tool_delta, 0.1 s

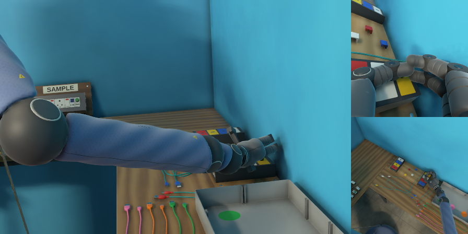R 225 456 1351, 46 23 86, 82 -49 -31, 0, tips 0 -4 158, 15 4 160, -15 9 162. Base. Camera 537, -2 24 97, 100 6 0

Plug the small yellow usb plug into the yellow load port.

R489490503501500501500t500509493i500490494m500485492 B500500500
